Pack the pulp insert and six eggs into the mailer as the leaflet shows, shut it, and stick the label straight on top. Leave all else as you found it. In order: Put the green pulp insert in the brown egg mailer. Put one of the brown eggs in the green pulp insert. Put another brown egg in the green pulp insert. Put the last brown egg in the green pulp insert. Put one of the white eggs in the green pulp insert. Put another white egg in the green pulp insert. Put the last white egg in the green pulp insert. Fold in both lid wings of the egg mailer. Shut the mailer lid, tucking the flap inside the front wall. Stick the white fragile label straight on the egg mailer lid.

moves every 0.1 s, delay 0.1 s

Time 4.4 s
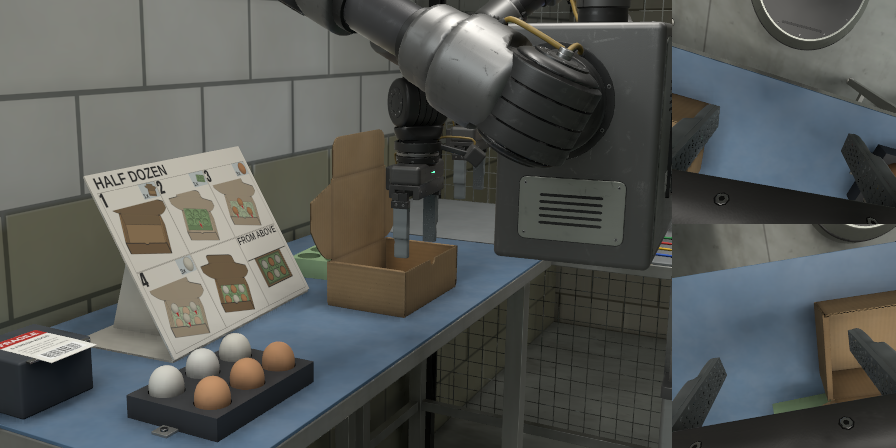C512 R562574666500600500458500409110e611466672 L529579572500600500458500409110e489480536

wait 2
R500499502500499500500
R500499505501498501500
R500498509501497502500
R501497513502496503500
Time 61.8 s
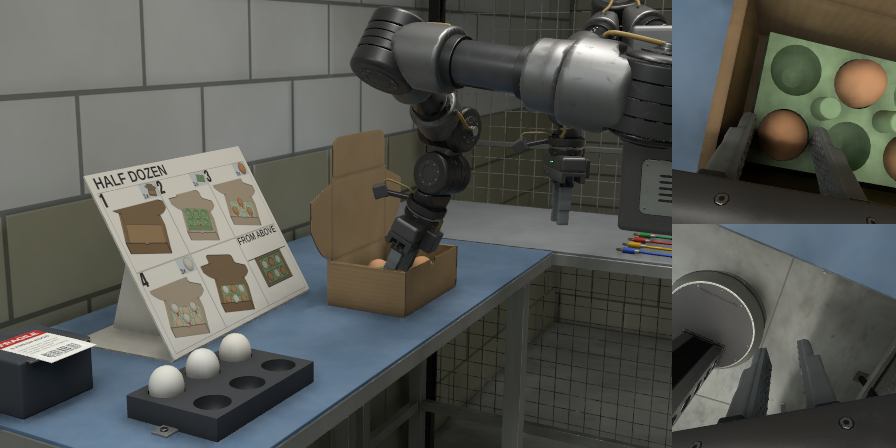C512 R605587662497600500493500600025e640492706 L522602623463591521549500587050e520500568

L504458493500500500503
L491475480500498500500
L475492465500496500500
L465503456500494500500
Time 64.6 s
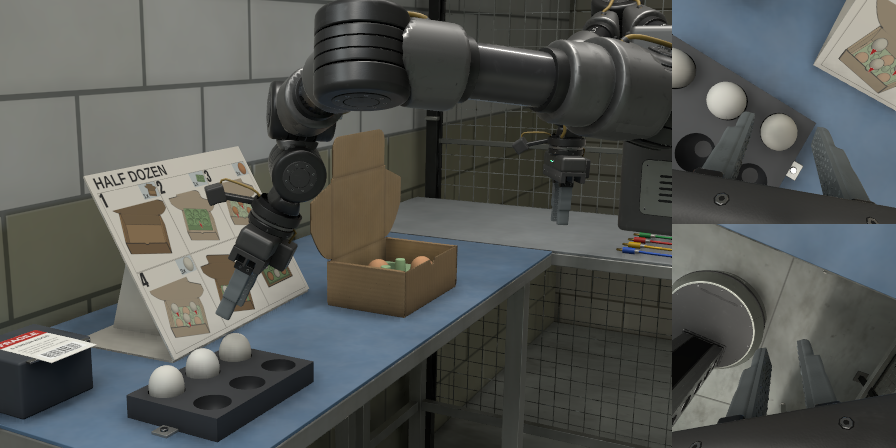C512 R605587661496600500493499600025e640492706 L463596538457590507516500599053e506509480

L500528500
L500519500
L501511500
L501505500
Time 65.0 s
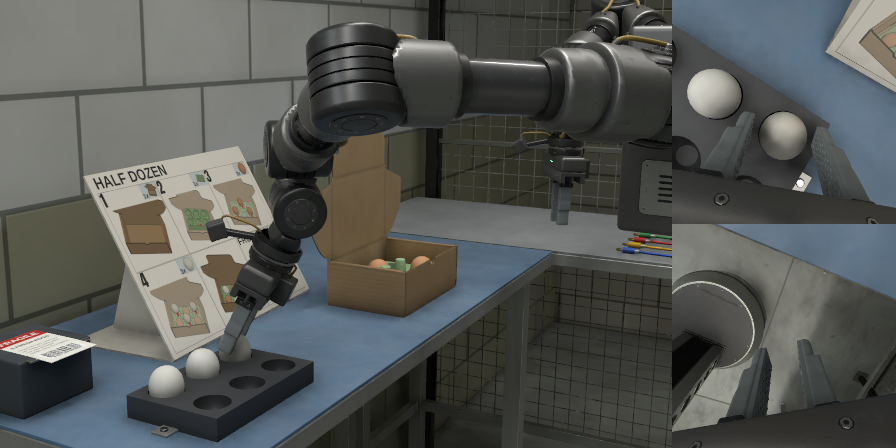C512 R605587662497600500493500600025e640492706 L463606539457590507516500599053e505513481

hold
L500500500
L500500500500500500488
hold
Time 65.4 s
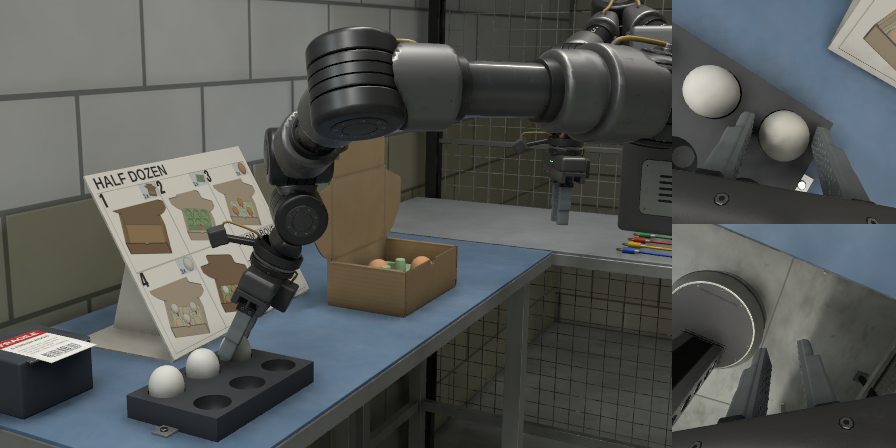C512 R605587662497600500493500600025e640492706 L463607539457590507516500599053e505514482

hold
hold
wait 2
L500489500
L500477500
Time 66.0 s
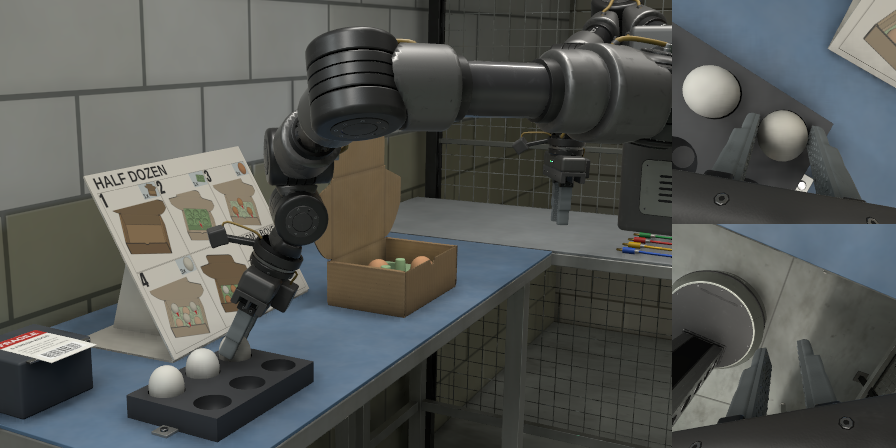C512 R605587661497600500493500600025e640492706 L463607539457590507516500599044e505514482

L500466500
L502463502
L508460514500501500500
L515461527499503500500
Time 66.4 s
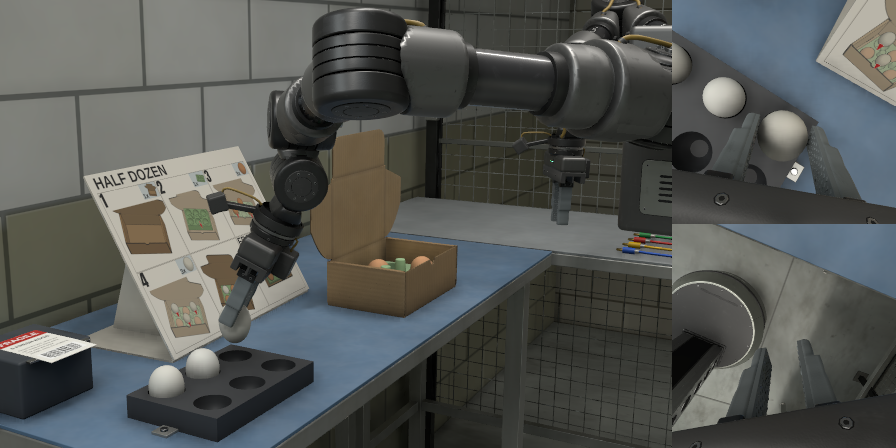C512 R605587661497600500493499600025e640492706 L464592540457590508517499599044e506507480

L521469539499504500500e494476532
L525480546499504499500e493478539
L527491549500504499500e493484546
L527498549500504500500
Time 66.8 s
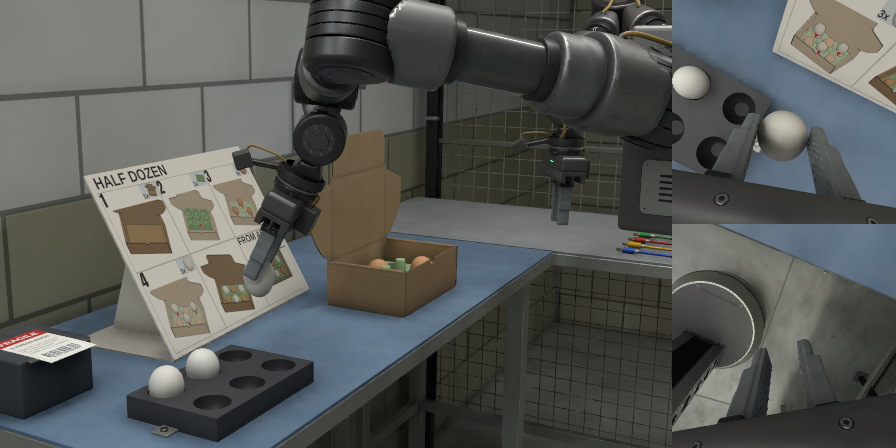C512 R605587662497600500493500600025e640492706 L472583555457590509522500598044e504500490

L527501549500505500500
L528501550500505500500
L528501550500504500500
L528500550500504500500
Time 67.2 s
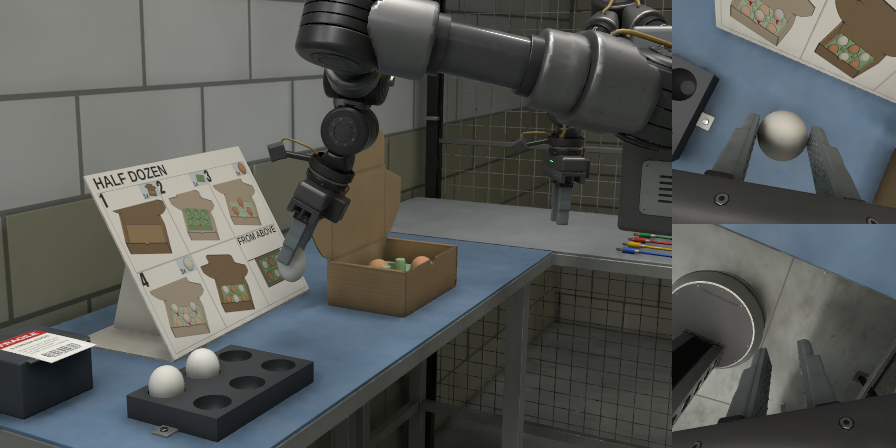C512 R605587661497600500493499600025e640492706 L484583577458590512528500596044e502497515

L528501550500504500500e508490554
L527501549500505500500e513485554
L527500549501505500500e515489551
L528500548501504500500e516497549
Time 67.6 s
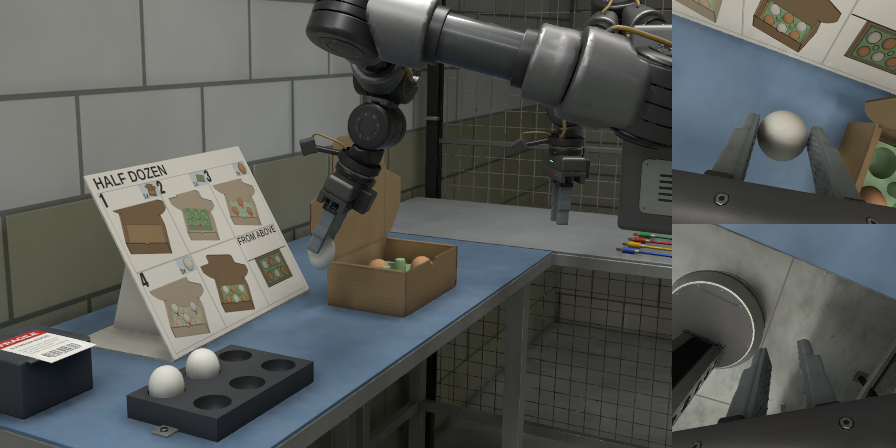C512 R605587662497600500493500600025e640492706 L495584597459590515534500594044e506493537

L527500549501504500500
L527501549500504500500
L527501549500504500500
L528500550500504500500
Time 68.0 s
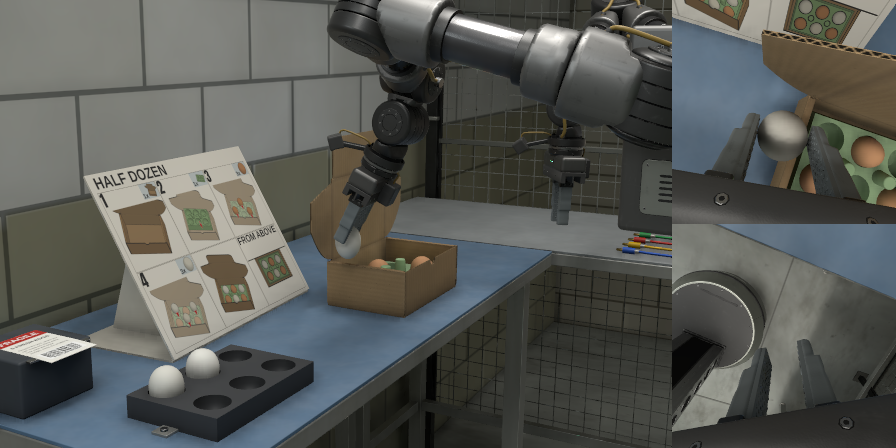C512 R605587661497600500493499600025e640492706 L504584615460590517538500592044e511493551

L528500549500505500500
L528500550501505500500e529504542
L527501548501504500500
L527500549501504500500
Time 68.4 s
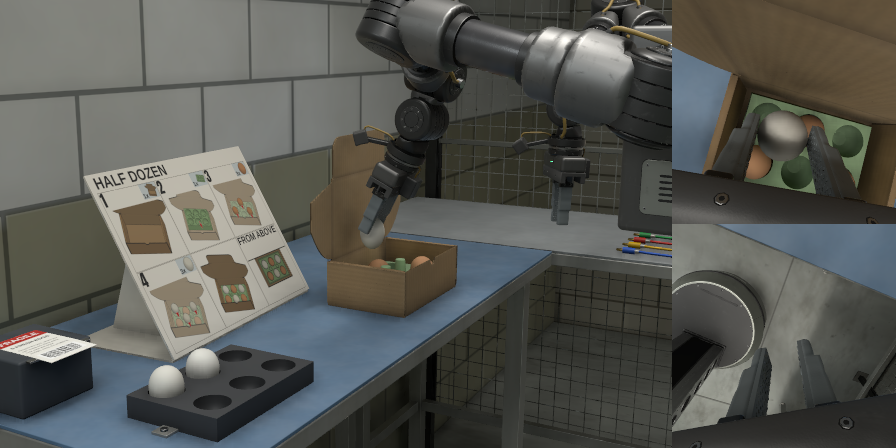C512 R605587662497600500493499600025e640492706 L516585638461590519544500590044e525496573

L528500549500504500500
L526500546500504501500
L518500530
L507500512501502500500
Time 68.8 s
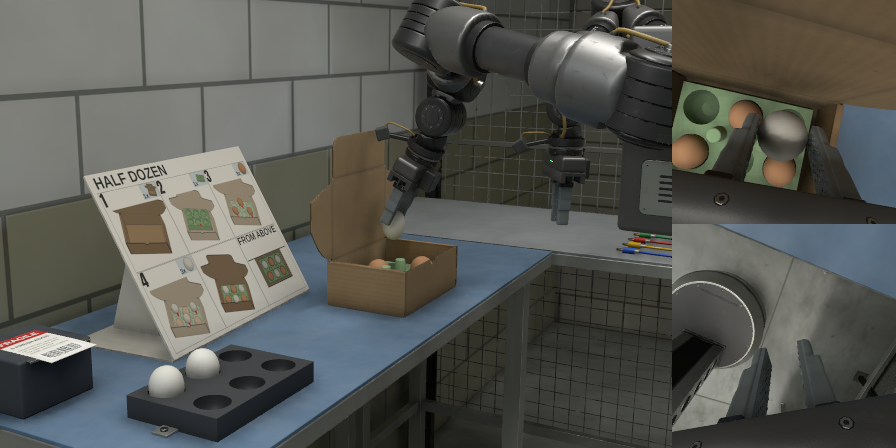C512 R605587662497600500493500600025e640492706 L525585654462590521548501587044e535499584

hold
hold
hold
hold
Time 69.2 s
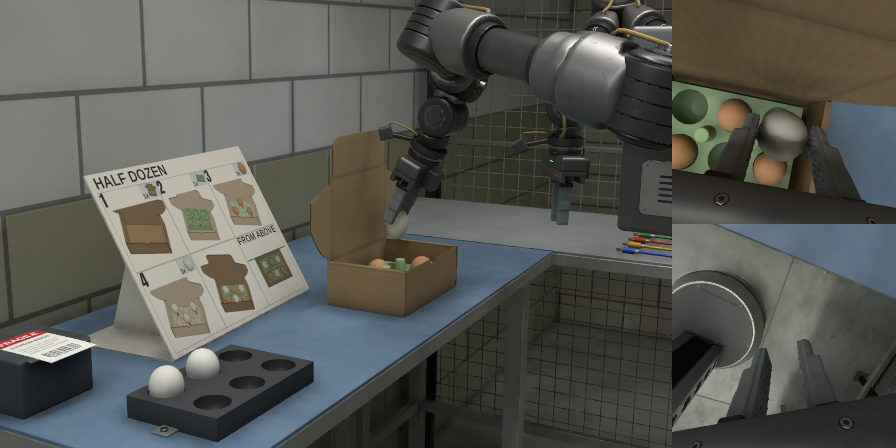C512 R605587661497600500493499600025e640492706 L525585655462590522550499587044e537500586

hold
L501499501
L501499500
hold
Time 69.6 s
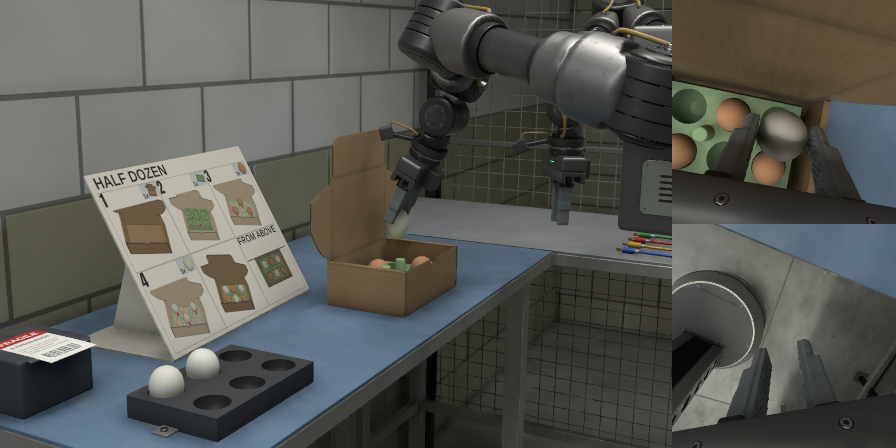C512 R605587662496600500493500600025e640492706 L526585656462590522550500587044e537500586

hold
L500500500
hold
L498509500
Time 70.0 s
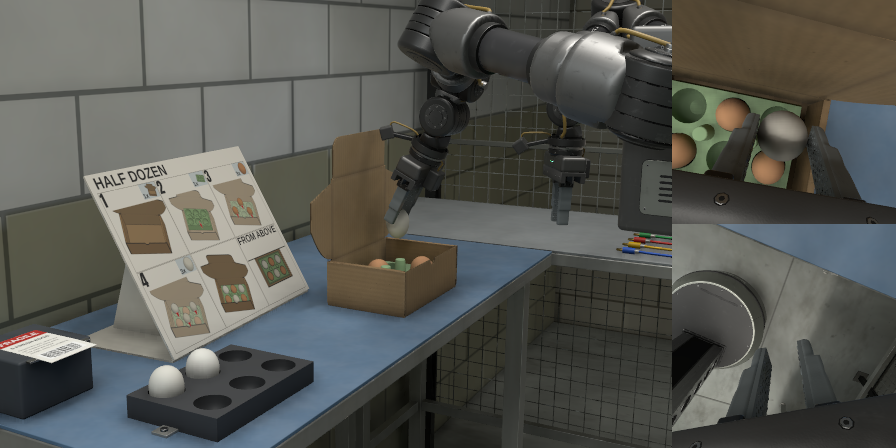C512 R605587662496600500493500600025e640492706 L526585656462590522550500587044e538500586

L494526501500500501500
L493542502
L496549502
L499542501
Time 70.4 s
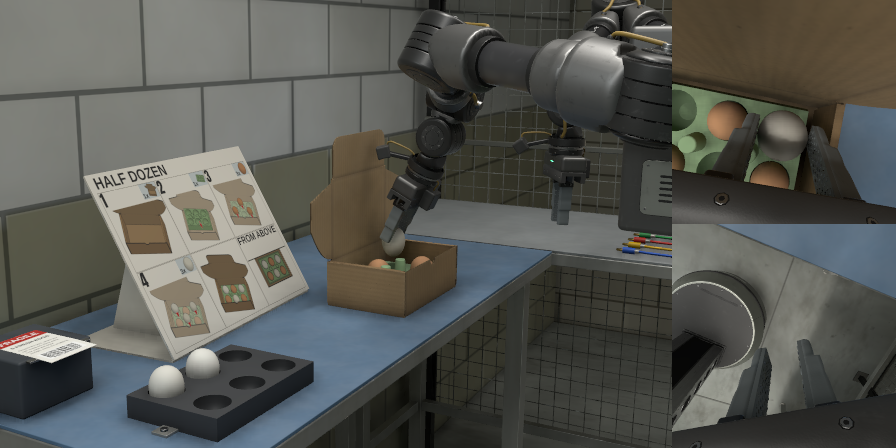C512 R605587662496600500493500600025e640492706 L524599656462590521549500587044e538510588

L501527499e498524500
L501512499
hold
hold
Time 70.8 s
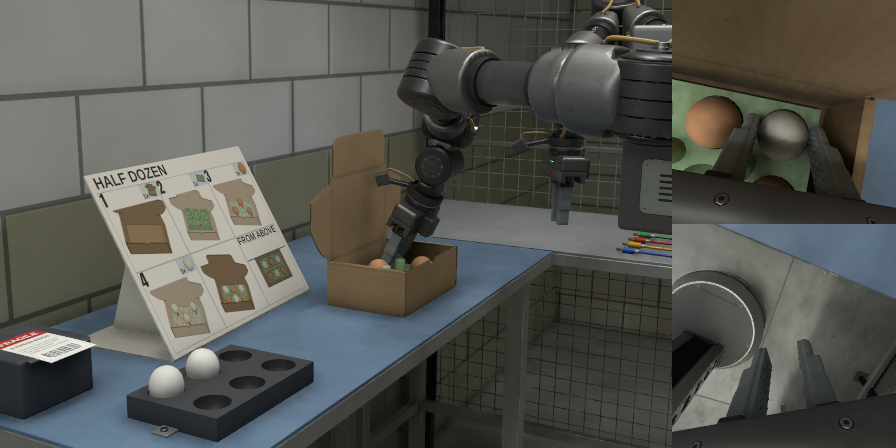C512 R605587661496600500493500600025e640492706 L524606656461590522549500587044e537516589

hold
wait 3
L499500499
hold
hold
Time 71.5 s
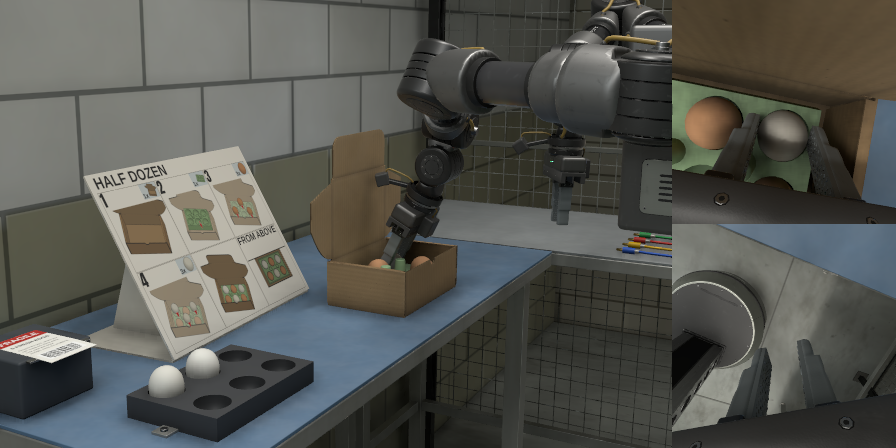C512 R605587662496600500493500600025e640492706 L524606656462590522550500587044e537516588

L499500499500500500510
L499500499500500500506
hold
hold
hold
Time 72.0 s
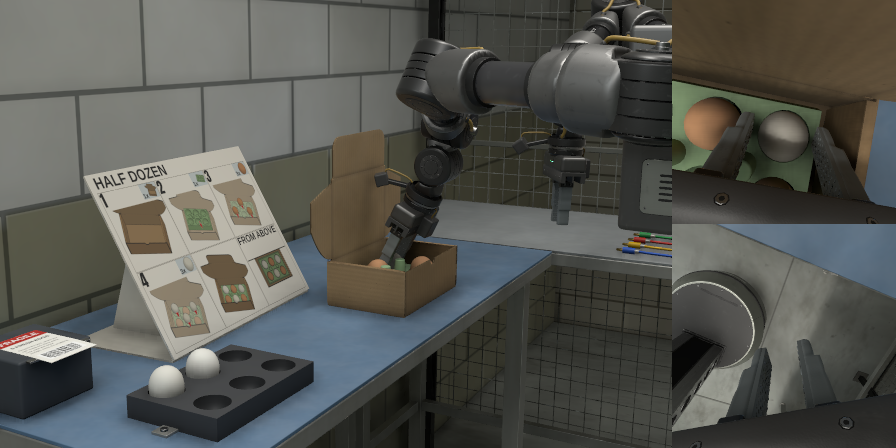C512 R605587662496600500493500600025e640492706 L524606656462590522550500587050e537516588

hold
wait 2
L501481500
L501462500
L503451499
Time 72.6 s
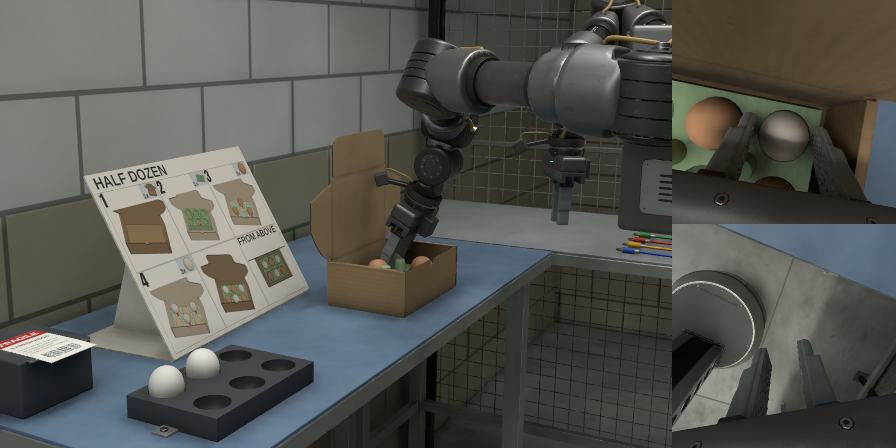C512 R605587662497600500493500600025e640492706 L524602656462590522550500587050e536512588

L503457493500499500503
L493473478500496500500
L480491461500492500500
L472502451499491500500e472486470
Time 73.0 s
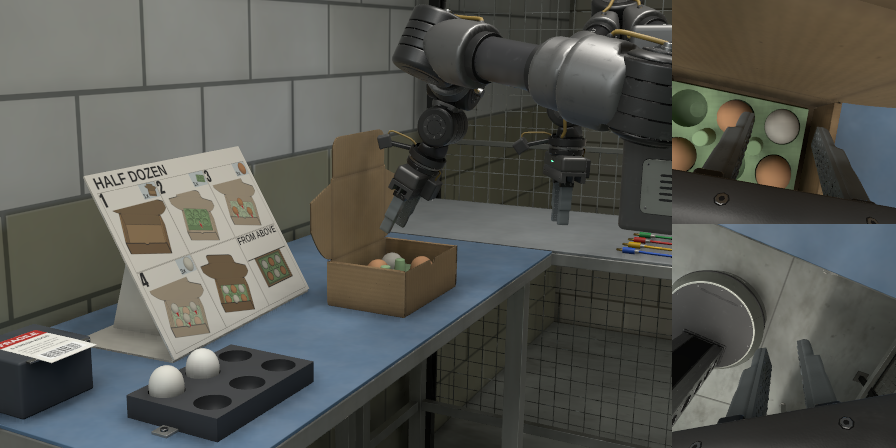C512 R605587662496600500493500600025e640492706 L523588650460589521547500588053e531503581

L470503448500490500500e474484469
L471501448500490500500
L473501448499490500500
L473502449499491500500e479487467
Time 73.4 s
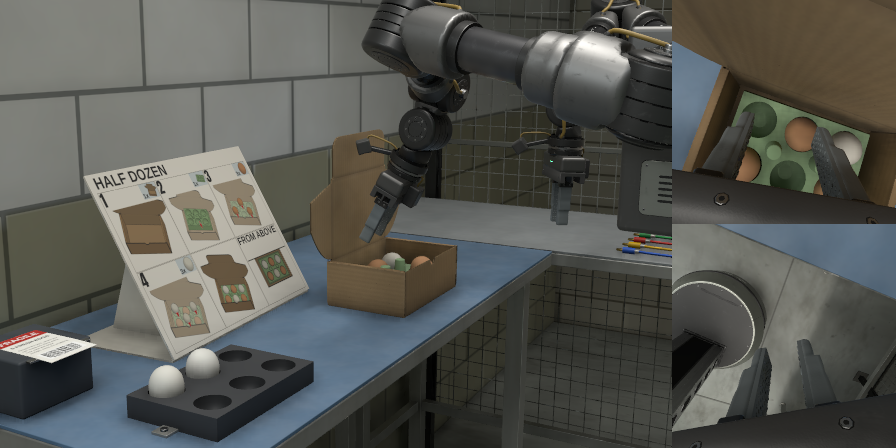C512 R605587661497600500493500600025e640492706 L511588630458589516534499594053e520498568

L472503449499490499500e481486466
L472502449500490499500e481490464
L472502449500490500500e480497462
L472502449500491500500e481498460
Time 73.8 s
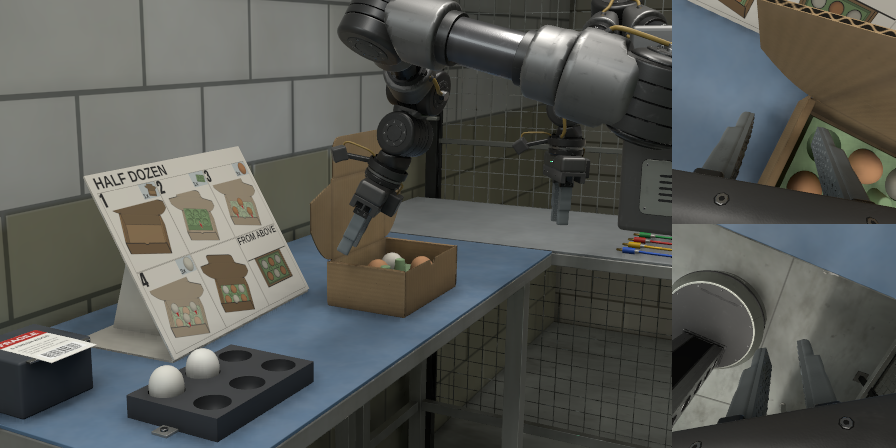C512 R605587662497600500493500600025e640492706 L501589609457590510521500598053e512494553

L472502450499490500500
L472502449499490500500
L473502449500490500500
L473502449500491500500
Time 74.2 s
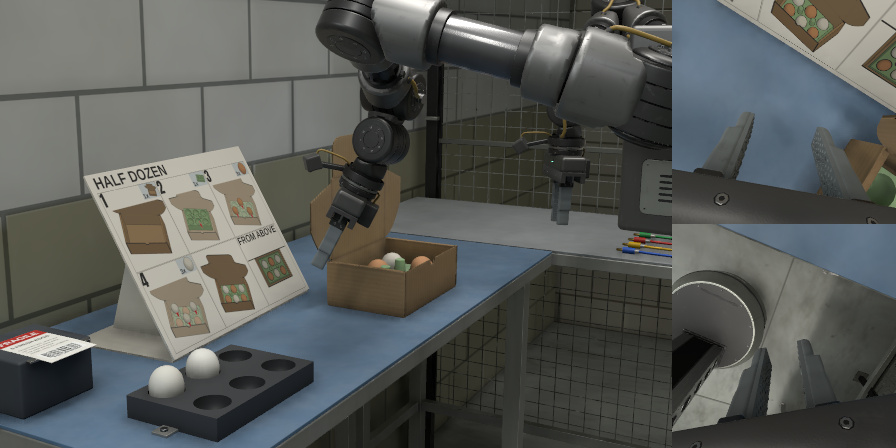C512 R605587662496600500493500600025e640492706 L489590589456590503508500600053e505495536

L473502450500491500500
L472502449500490500500
L472501449500490500500
L473501449500490500500
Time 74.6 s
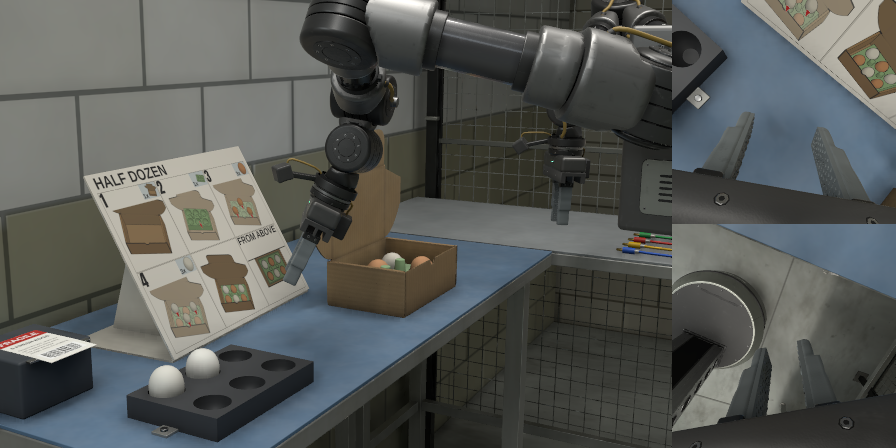C512 R605587661496600500493500600025e640492706 L479591568456590498495499600053e502497517

L473501449499490500500
L473502450499491500500
L473502450500491500500
L473502450500490500500e504505462
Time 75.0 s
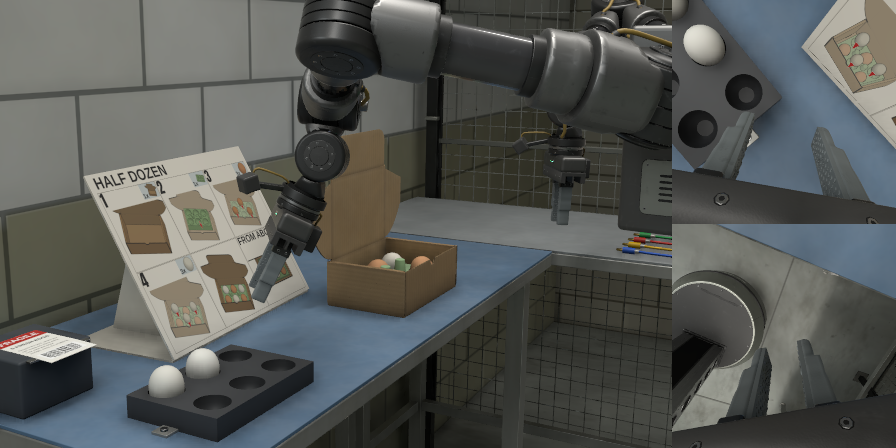C512 R605587661496600500493500600025e640492706 L468592548457590492482500598053e502499500

L473501450500490500500e506503464
L473501449500490500500
L475501453500491500500e506513467
L483501468e504512478
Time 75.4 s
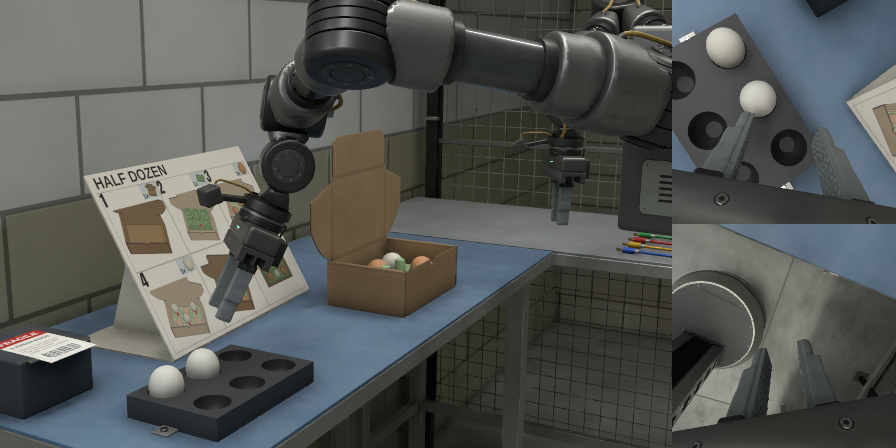C512 R605587661497600500493500600025e640492706 L459593530458590487470500595053e504501489

Le502506490
hold
hold
hold
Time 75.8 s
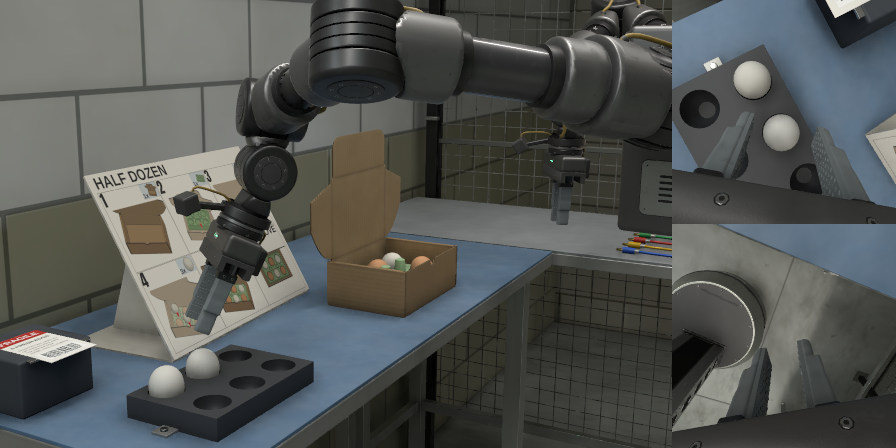C512 R605587661497600500493500600025e640492706 L454593522459590485466500594053e505504483

hold
L499514500500499500500
L499528501
L500533501e496525503
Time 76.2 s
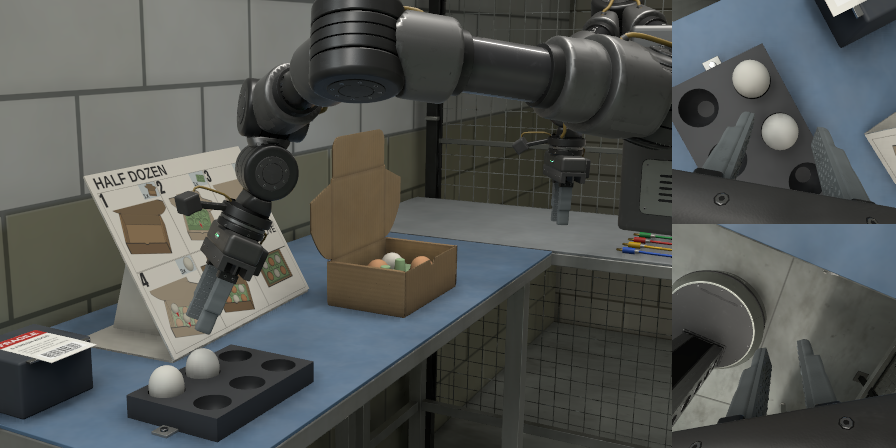C512 R605587661496600500493499600025e640492706 L454594522459590485465500594053e505504484

L500527501
L501519499
L500512500
hold
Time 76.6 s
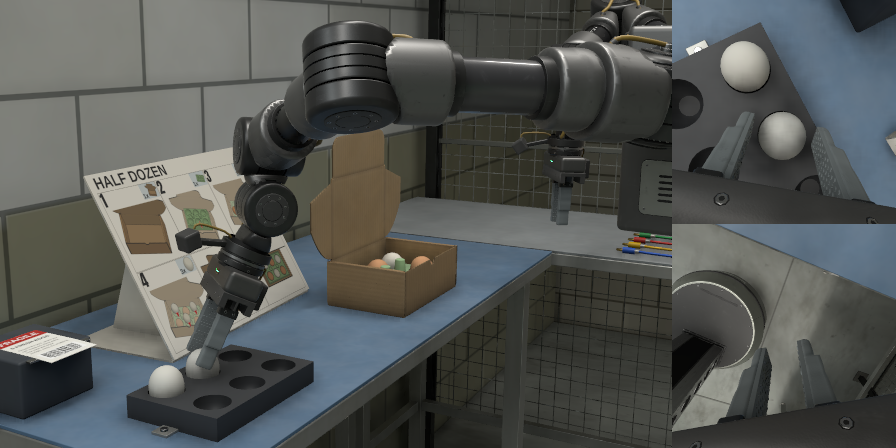C512 R605587661497600500493500600025e640492706 L454606522459590484465500594053e503513486

hold
hold
L501500500500500500488
hold
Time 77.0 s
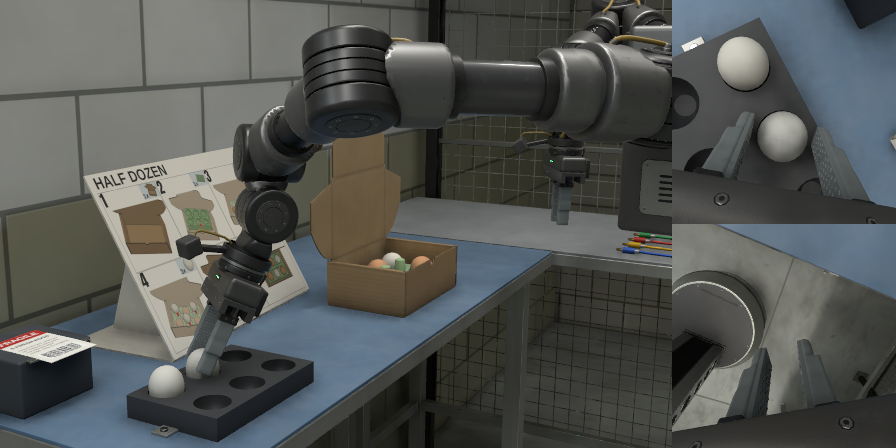C512 R605587662496600500493500600025e640492706 L454607523459590484465500594053e503513486

hold
hold
L500500500
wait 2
L500489500
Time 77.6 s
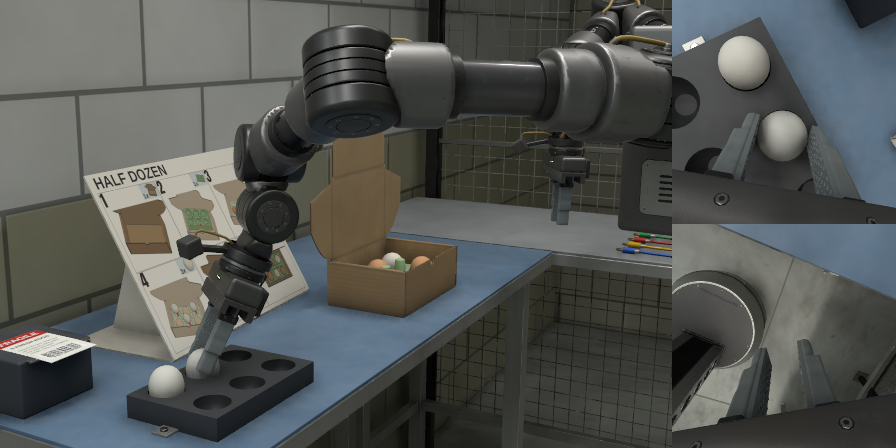C512 R605587662497600500493500600025e640492706 L454607522459590484465500594044e503513486

L500478500
L500467500
L502462502500501500500
L509459513500504500500
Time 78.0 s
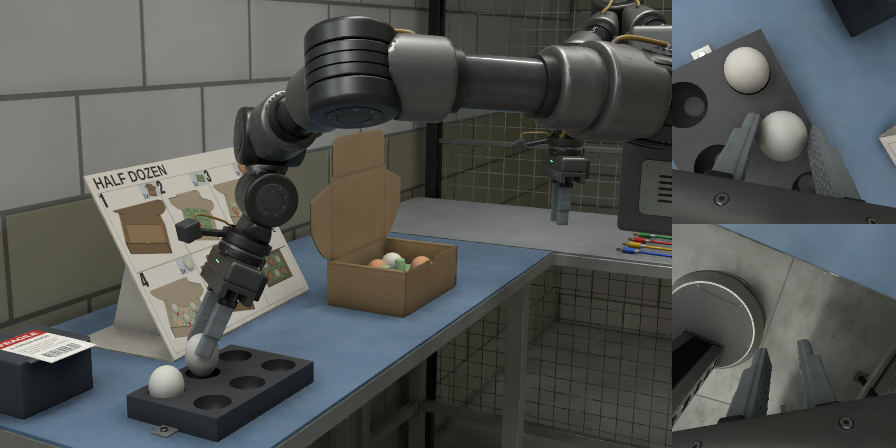C512 R605587661497600500493500600025e640492706 L454598522459590485465500594044e505508483

L518461526500507500500e501477508
L525470538500510500500e499473520
L530480544500511500500e498474527
L532491546499510500500e496482533
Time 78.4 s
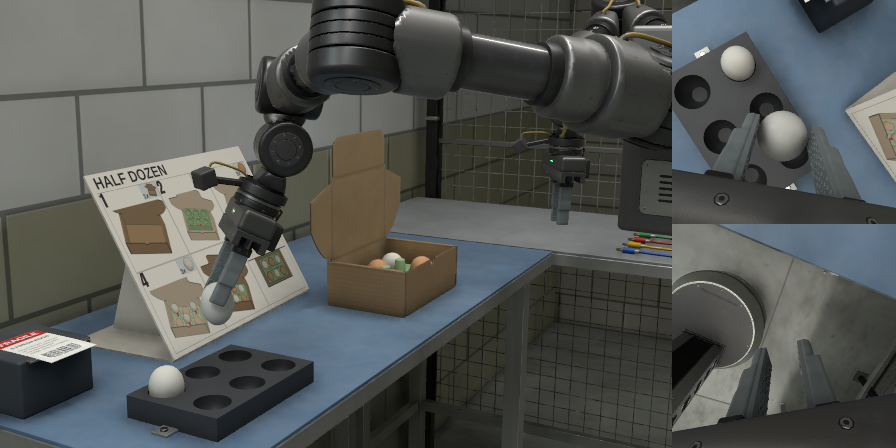C512 R605587661497600500493499600025e640492706 L462584534457590489475500597044e505498489

L533498547499510500500e495489537
L533502548500510500500e497487542
L533502547500511499500e500484544
L534500548500511499500e501487545
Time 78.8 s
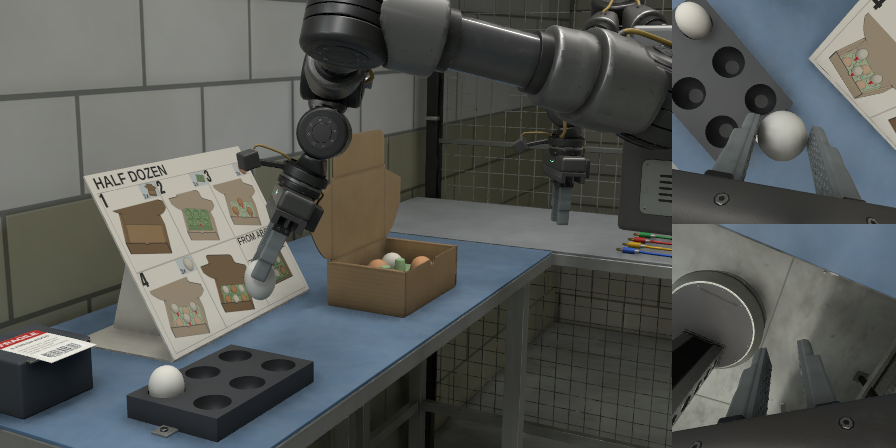C512 R605587661497600500493499600025e640492706 L474583553456590495489500599044e503493505

L534500548500510500500e502491546
L534501548500510500500
L533501547500510500500
L534501548500511499500
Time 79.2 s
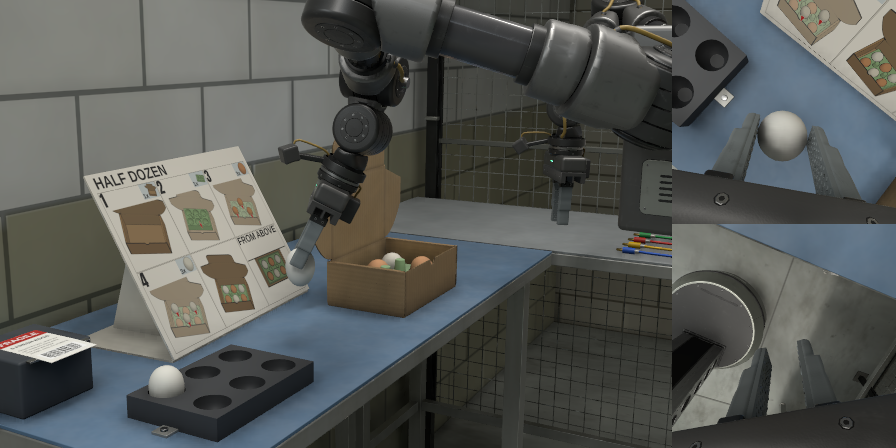C512 R605587662497600500493499600025e640492706 L488584572456590501504501600044e505490524

L533501548500511500500e511496547
L534501548500511500500e517489550
L534500547500510500500e520488548
L534500548501510500500e520494545
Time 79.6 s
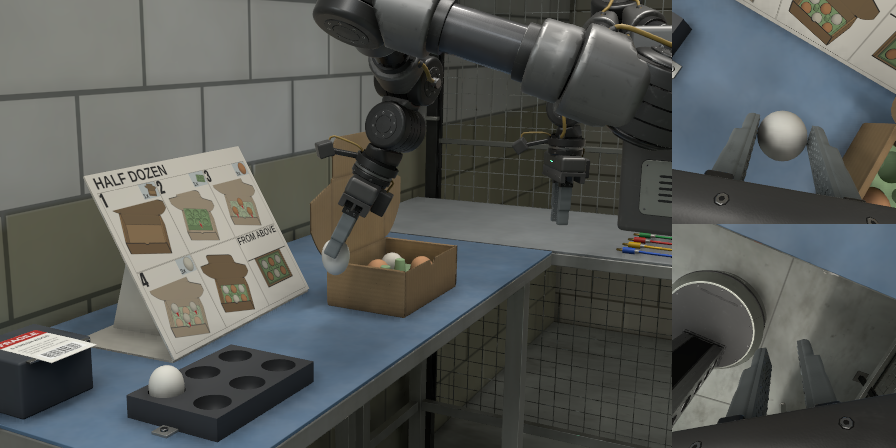C512 R605587661497600500493499600025e640492706 L499584589456590507517501599044e508488539

L533501547501510500500e519500542
L534501547500511500500e520502540
L534501548500511499500e522503539
L534501547500511499500
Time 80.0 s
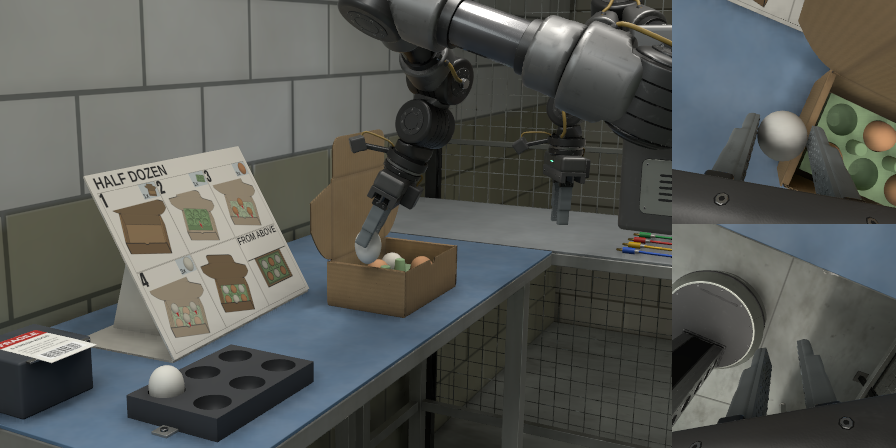C512 R605587662497600500493499600025e640492706 L513584608458590513531500595044e516487557

L534500548501511500500
L534501547500510500500
L532500544500509500500
L521500529500506500500
